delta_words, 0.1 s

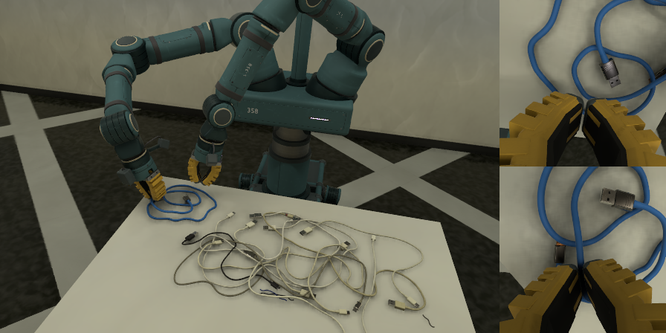R -228 572 761, 33 95 -2, 78 -28 -55, 2. L -111 551 805, -24 97 -9, -97 -24 4, 3. Camera 611, 2 53 85, 100 -3 0

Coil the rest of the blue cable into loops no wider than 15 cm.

R cw 1 close 1 L left 1 down 1 away 4 ccw 1 close 3
